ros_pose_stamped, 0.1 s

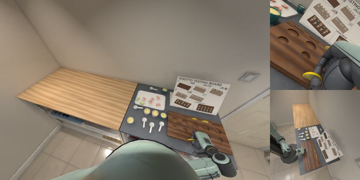R 402 -351 29, 14 3 -99, 99 -4 14, 0, tips 22 45 128, 25 67 131, 8 52 90, -14 48 80. Base. Camera 107 21 787, 66 18 -73, 26 -96 0
pose: {position: {x: 0.4017, y: -0.3511, z: 0.0294}, orientation: {x: 0.717, y: 0.693, z: 0.061, w: 0.039}}
gripper: {position: 0.0000}
thumb: {thumb_x: 0.0219, thumb_y: 0.0446, thumb_z: 0.1285}
index: {index_x: 0.0246, index_y: 0.0672, index_z: 0.1307}
middle: {middle_x: 0.0084, middle_y: 0.0521, middle_z: 0.0895}
ring: {ring_x: -0.0136, ring_y: 0.0484, ring_z: 0.0796}
base: {forward: 0.0000, left: 0.0000, turn_left: 0.000}

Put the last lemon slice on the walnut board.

pose: {position: {x: 0.4018, y: -0.3512, z: 0.0291}, orientation: {x: 0.717, y: 0.693, z: 0.061, w: 0.039}}
gripper: {position: 0.0006}
thumb: {thumb_x: 0.0229, thumb_y: 0.0496, thumb_z: 0.1255}
index: {index_x: 0.0257, index_y: 0.0632, index_z: 0.1277}
middle: {middle_x: 0.0084, middle_y: 0.0521, middle_z: 0.0857}
ring: {ring_x: -0.0136, ring_y: 0.0484, ring_z: 0.0757}
base: {forward: 0.0001, left: 0.0000, turn_left: 0.000}
